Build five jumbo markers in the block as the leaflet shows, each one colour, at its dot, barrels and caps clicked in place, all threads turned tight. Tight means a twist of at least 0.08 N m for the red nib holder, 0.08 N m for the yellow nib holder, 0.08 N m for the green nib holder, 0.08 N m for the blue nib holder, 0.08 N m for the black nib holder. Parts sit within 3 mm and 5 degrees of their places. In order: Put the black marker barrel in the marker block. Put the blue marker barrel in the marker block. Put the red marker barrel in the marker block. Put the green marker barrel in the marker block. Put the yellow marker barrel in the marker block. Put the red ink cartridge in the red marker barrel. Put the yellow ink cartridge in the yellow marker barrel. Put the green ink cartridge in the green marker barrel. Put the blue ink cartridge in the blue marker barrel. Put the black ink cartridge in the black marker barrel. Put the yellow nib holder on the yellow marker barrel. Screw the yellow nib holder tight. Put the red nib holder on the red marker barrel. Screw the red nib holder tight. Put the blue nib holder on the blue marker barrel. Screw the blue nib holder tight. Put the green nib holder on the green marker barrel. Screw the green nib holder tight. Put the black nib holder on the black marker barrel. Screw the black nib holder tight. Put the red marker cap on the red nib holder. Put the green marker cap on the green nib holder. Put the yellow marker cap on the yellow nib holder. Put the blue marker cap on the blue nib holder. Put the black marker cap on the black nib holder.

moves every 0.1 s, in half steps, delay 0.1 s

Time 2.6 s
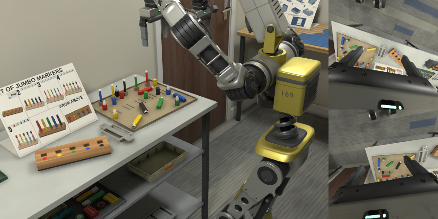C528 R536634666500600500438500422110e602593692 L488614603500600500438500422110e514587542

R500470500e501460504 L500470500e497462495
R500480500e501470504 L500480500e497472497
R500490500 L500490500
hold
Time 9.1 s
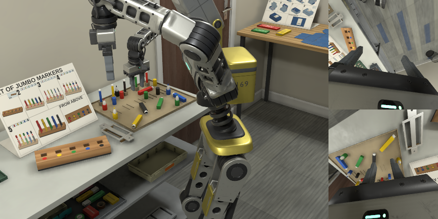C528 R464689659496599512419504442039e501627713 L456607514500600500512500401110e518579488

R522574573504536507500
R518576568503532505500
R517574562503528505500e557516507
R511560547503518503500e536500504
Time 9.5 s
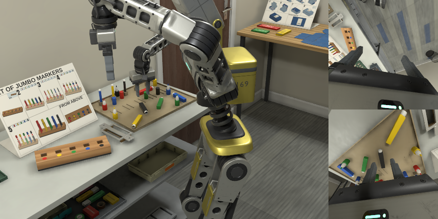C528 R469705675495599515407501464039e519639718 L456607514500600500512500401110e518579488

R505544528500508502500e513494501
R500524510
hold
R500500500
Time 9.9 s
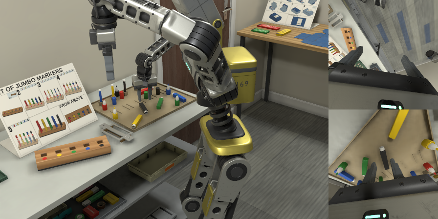C528 R470714680495599516405500470039e523638718 L456607514500600500512500401110e518579488

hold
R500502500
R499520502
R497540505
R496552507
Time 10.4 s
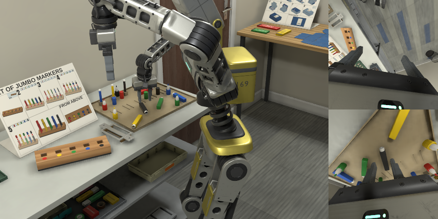C528 R470716680495599516405500470039e523638718 L456607514500600500512500401110e518579488

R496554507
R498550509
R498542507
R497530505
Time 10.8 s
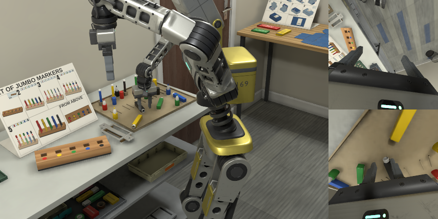C528 R469727682495599516405500470039e517637717 L456607514500600500512500401110e518579488

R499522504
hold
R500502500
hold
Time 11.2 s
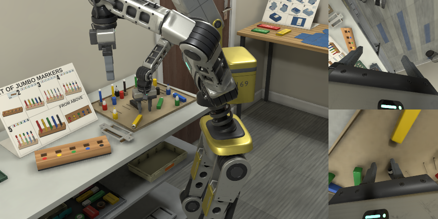C528 R469731683495599516405500470039e514637717 L456607514500600500512500401110e518579488

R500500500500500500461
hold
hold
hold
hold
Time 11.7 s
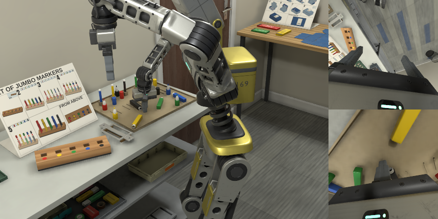C528 R469731683495599516405500470000e514637717 L456607514500600500512500401110e518579488

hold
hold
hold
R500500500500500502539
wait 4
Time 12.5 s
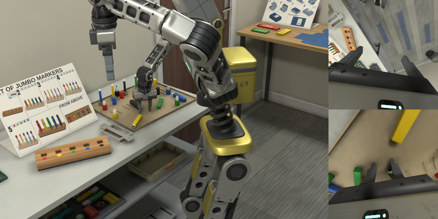C528 R469731683494598516405499470039e514638717 L456607514500600500512500401110e518579488

hold
R501488498
R501464494
R499444494504496501500
R495434497509488502500
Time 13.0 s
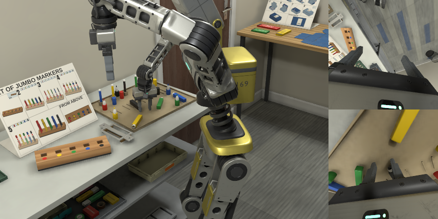C528 R469728682494598516405499470039e516637717 L456607514500600500512500401110e518579488

R487438507512482505500
R476450520516478506500
R472470527518478508500
R474492527516482506500
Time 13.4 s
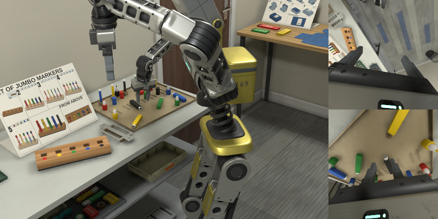C528 R466715683488597523409499459039e521637718 L456607514500600500512500401110e518579488

R482504521511488504500
hold
hold
hold
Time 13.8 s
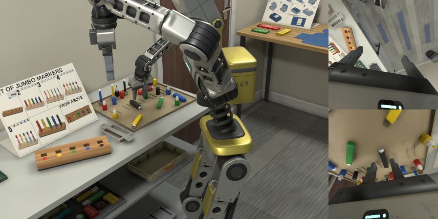C528 R462714688483594530413500450039e521637718 L456607514500600500512500401110e518579488

hold
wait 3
R498520509500498500500
R496540517
R493550522500498500500
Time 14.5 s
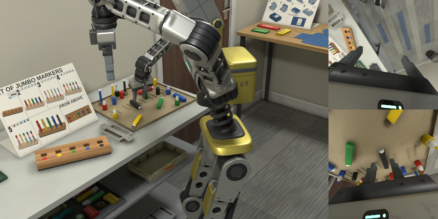C528 R462717689483594530414500450039e520637718 L456607514500600500512500401110e518579488

R490552519500496500500
R490548517
R493540512
R496530509
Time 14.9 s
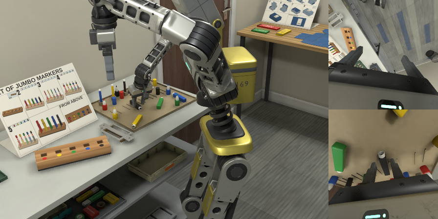C528 R460728693482594530415500448039e516637717 L456607514500600500512500401110e518579488

R498520507
R499510504
R498504500
R498504500498500500461
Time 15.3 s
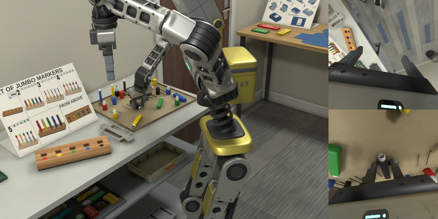C528 R460731694482594530415500448039e513637717 L456607513500600500512500401110e518579488

hold
R498504500500500500500
hold
hold
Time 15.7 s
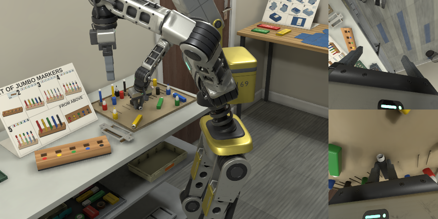C528 R460731694482594529415500448020e513638717 L456607513500600500512500401110e518579488

hold
R498478500498500499500
R497448497495502497500
R496420482482502494500
R492408467471502490500
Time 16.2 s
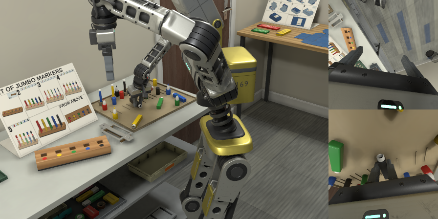C528 R459726693483595528414500449020e517637717 L456607514500600500512500401110e518579488

R483410445462504486500
R474420426457504484500
R467434411455504482500
R462446400455504482500
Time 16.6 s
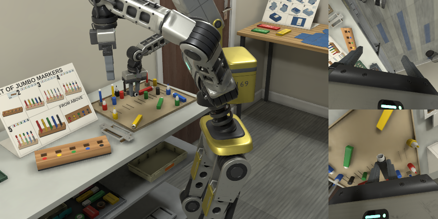C528 R456707683492600503413495452020e520636718 L456607514500600500512500401110e518579488

R460456394454504480500
R460464392454504480500
R460474392454504480500
R459478390454506480500
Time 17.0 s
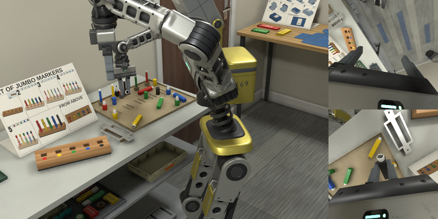C528 R448697661506595470410492456020e505634715 L456607514500600500512500401110e518579488

R459484390456506480500
R458488391456504480500
R458492391456502478500e423512455
R458494393456502478500
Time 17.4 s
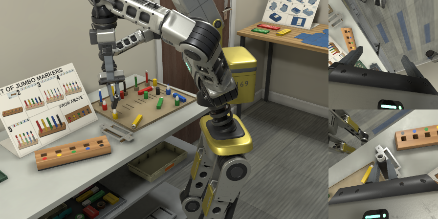C528 R439694637518578441408493462020e488635708 L456607514500600500512500401110e518579488

R458500395458504477500
R459506397458504477500
R460518403460502481500
R463528414467500483500
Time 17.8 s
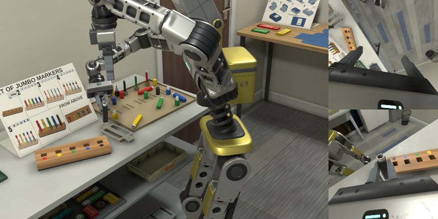C528 R430693614529552419406497465020e473643695 L456607514500600500512500401110e518579488

R476538442479500489500
R489540470490502494500
R498526490
hold
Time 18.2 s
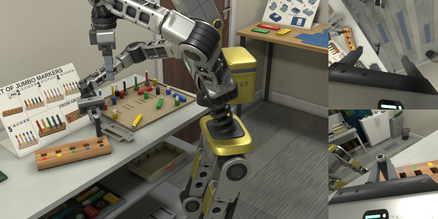C528 R424700601532534412406500465020e465654682 L456607513500600500512500401110e518579488

hold
R501514498
R501526496502498501500
R501528496
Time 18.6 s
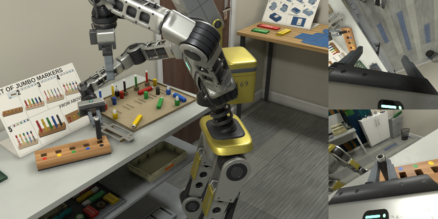C528 R424702601532535412406500466020e465655681 L456607514500600500512500401110e518579488

R500522498
R502524500
R500530500
R500532500
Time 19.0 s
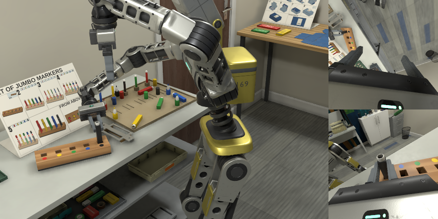C528 R425707600533536412406500465020e465658679 L456607514500600500512500401110e518579488

R500536500
R500532500
R500532500
R500522500e496502493
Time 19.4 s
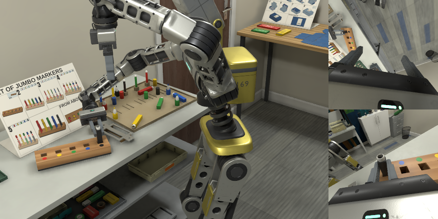C528 R425713600533535412406500465020e465661676 L456607514500600500512500401110e518579488

R500516500
hold
hold
R500510500
R500504500502500501516
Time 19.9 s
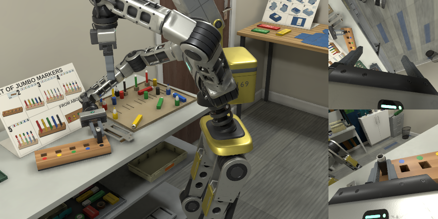C528 R425714600533534412406500465020e464661675 L457607514500600500512500401110e518579488

hold
R500502500
hold
R499496504
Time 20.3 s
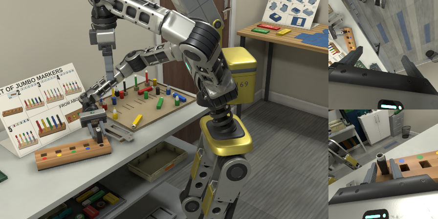C528 R425715600533535412406500465036e464661676 L456607514500600500512500401110e518579488

R493490524501502498500
R491482547503502495500
R507482572509506487500
R529488588519510475503
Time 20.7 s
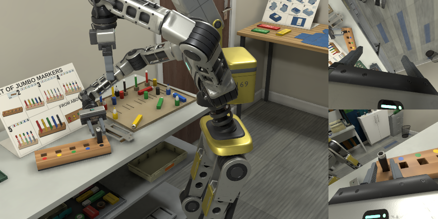C528 R424712605533536412406502466036e465659678 L456607514500600500512500401110e518579488

R545492594526516461500
R550492591532522453500
R554496588535524450500e546452563
R555496585535526450500e544454555
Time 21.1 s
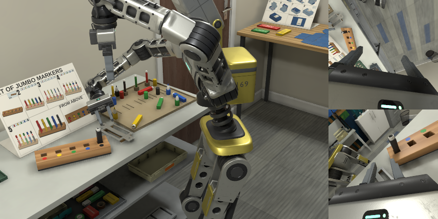C528 R432710624532543416407531480039e473652693 L456607514500600500512500401110e518579488

R555498585534528451500
R555498585534528453500
R555498585534530455500
R557500583536532454500
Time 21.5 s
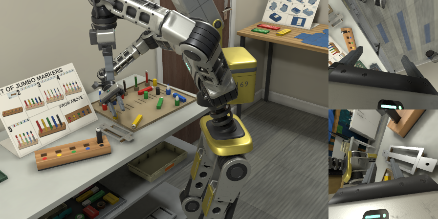C528 R444710643533552421423563510039e484643705 L456607514500600500512500401110e518579488

R559500583536534454500
R557498583535534457500
R557498585535536459500
R559500585535538459500
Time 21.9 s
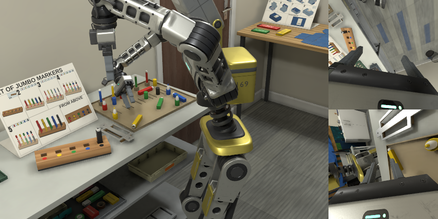C528 R456709661532562428454576545039e499638713 L456607514500600500512500401110e518579488

R559500583533540459500
R559500583534540461500
R559502583534542463500
R559502583535542465500
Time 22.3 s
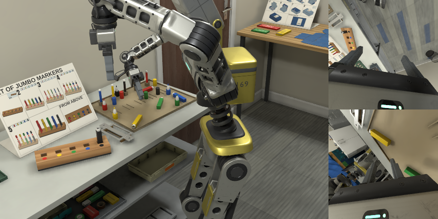C528 R469709679531570436493569572039e515637717 L456607514500600500512500401110e518579488

R559502583535544465500
R559502583535546467500e561496498
R561502582533546467500e559500496
R563504582534546469500
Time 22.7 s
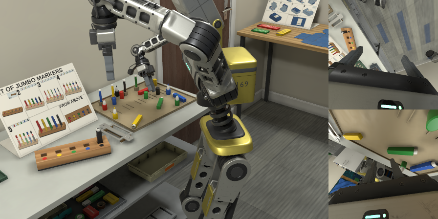C528 R481710697530578444535545582039e529635718 L456607514500600500512500401110e518579488

R561506582534548471500
R560508580533548474500
R564510577528544479500
R562514571525536484500
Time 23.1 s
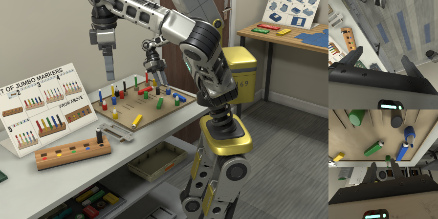C528 R494711714529584453569515571039e539634717 L456607514500600500512500401110e518579488

R550520548516522488500
R532524523507510494500e510502498
R516516508e508506498
hold
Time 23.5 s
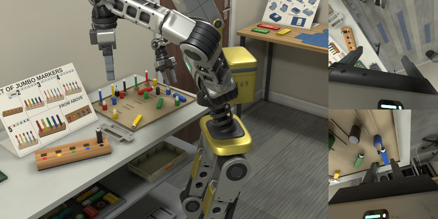C528 R505715725528586458582501557039e544632716 L456607514500600500512500401110e518579488

hold
hold
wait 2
R498500500
hold
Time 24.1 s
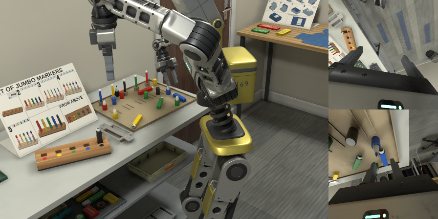C528 R506715725528587459582501557039e545633716 L456607514500600500512500401110e518579488

hold
hold
R505516488
R511534479502502500500
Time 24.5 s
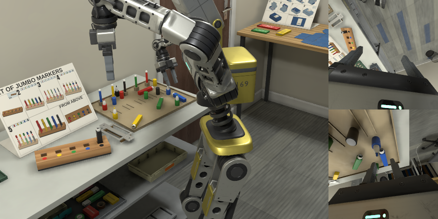C528 R506716725528587459582501557039e544633716 L456607514500600500512500401110e518579488

R515544476
R515546476
R513544478
R512536483
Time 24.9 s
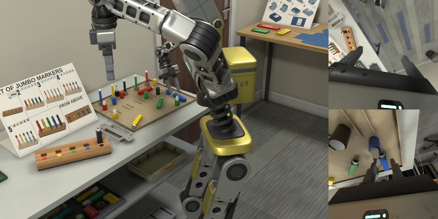C528 R509725720528587459582500557039e544633716 L456607514500600500512500401110e518579488

R509526487e499508502
R506518490e499508502
Re500506500
hold
